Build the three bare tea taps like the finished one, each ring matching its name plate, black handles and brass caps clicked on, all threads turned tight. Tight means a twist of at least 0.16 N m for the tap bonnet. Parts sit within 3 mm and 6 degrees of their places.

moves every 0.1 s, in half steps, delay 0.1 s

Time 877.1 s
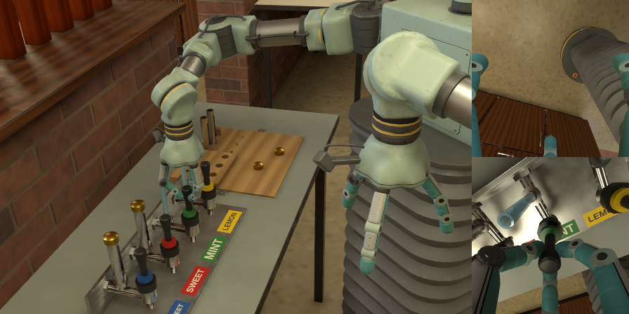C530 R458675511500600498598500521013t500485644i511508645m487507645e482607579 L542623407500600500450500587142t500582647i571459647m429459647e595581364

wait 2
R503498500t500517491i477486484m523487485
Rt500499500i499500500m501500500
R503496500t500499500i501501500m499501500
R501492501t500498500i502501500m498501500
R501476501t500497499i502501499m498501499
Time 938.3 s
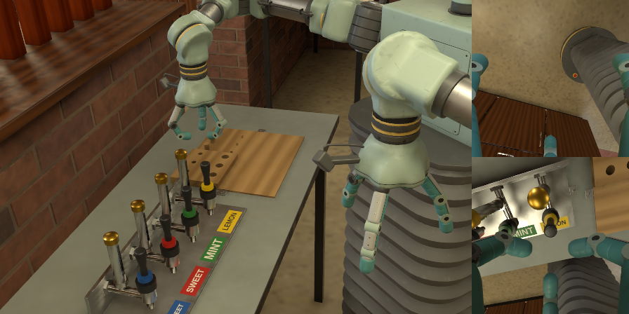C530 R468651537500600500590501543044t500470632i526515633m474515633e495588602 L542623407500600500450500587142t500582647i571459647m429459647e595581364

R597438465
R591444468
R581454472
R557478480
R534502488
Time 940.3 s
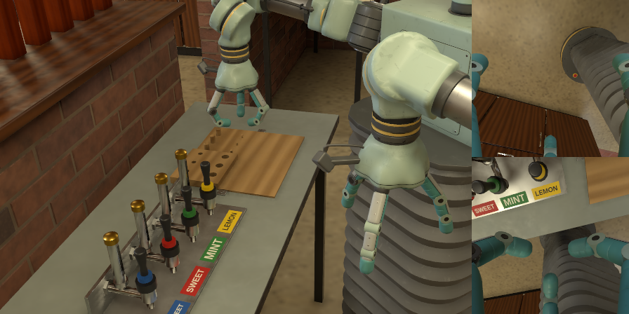C530 R490641529500600500590500543044t500470632i526515633m474515633e494584600 L542623407500600500450500587142t500582647i571459647m429459647e595581364

done
